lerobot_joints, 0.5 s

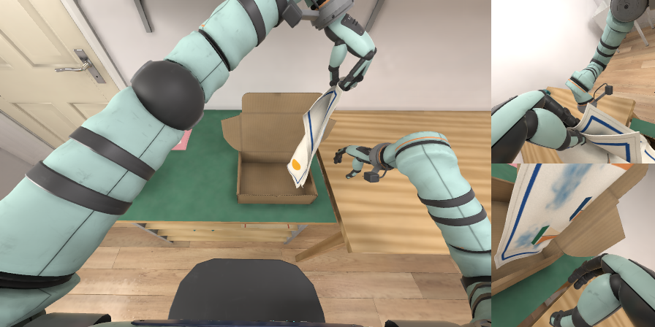R joints 16 51 2 129 83 -104 52, 435 -301 151, 0 0 -100, 96 26 0, 45, tips 12 11 105, 18 68 105, 3 69 106. L joints 109 2 -33 40 136 -115 -13, 457 -183 398, -3 -7 -100, 43 90 -7, 0, tips 11 -33 105, 19 -39 105, 4 -42 106. Torso joints 241. Base. Camera 139 -1 577, 59 1 -81, 2 -100 0
{"right_j1.pos": 15.9, "right_j2.pos": 51.3, "right_j3.pos": 2.2, "right_j4.pos": 128.6, "right_j5.pos": 82.8, "right_j6.pos": -104.3, "right_j7.pos": 52.0, "right_grip.pos": 56, "right_thumb_x.pos": 12.5, "right_thumb_y.pos": 10.6, "right_thumb_z.pos": 104.7, "right_index_x.pos": 17.7, "right_index_y.pos": 68.1, "right_index_z.pos": 105.2, "right_middle_x.pos": 3.4, "right_middle_y.pos": 68.5, "right_middle_z.pos": 105.6, "left_j1.pos": 108.8, "left_j2.pos": 2.2, "left_j3.pos": -32.7, "left_j4.pos": 39.8, "left_j5.pos": 136.0, "left_j6.pos": -114.9, "left_j7.pos": -12.7, "left_grip.pos": 0, "left_thumb_x.pos": 10.6, "left_thumb_y.pos": -33.1, "left_thumb_z.pos": 105.1, "left_index_x.pos": 18.6, "left_index_y.pos": -39.3, "left_index_z.pos": 104.6, "left_middle_x.pos": 4.2, "left_middle_y.pos": -41.8, "left_middle_z.pos": 105.8, "t1.pos": 240.8, "forward.pos": 0.0, "left.pos": 0.0, "turn_left.pos": 0.0}

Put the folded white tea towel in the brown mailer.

{"right_j1.pos": 15.9, "right_j2.pos": 51.3, "right_j3.pos": 2.1, "right_j4.pos": 128.7, "right_j5.pos": 82.8, "right_j6.pos": -104.4, "right_j7.pos": 52.1, "right_grip.pos": 56, "right_thumb_x.pos": 12.4, "right_thumb_y.pos": 10.3, "right_thumb_z.pos": 104.5, "right_index_x.pos": 17.6, "right_index_y.pos": 68.4, "right_index_z.pos": 105.5, "right_middle_x.pos": 3.5, "right_middle_y.pos": 67.8, "right_middle_z.pos": 105.5, "left_j1.pos": 100.0, "left_j2.pos": 4.2, "left_j3.pos": -36.2, "left_j4.pos": 50.4, "left_j5.pos": 134.9, "left_j6.pos": -119.0, "left_j7.pos": -12.6, "left_grip.pos": 0, "left_thumb_x.pos": 15.0, "left_thumb_y.pos": -58.2, "left_thumb_z.pos": 93.7, "left_index_x.pos": 15.2, "left_index_y.pos": -24.5, "left_index_z.pos": 96.9, "left_middle_x.pos": 4.1, "left_middle_y.pos": -33.3, "left_middle_z.pos": 101.5, "t1.pos": 240.8, "forward.pos": 0.0, "left.pos": -0.1, "turn_left.pos": 0.0}
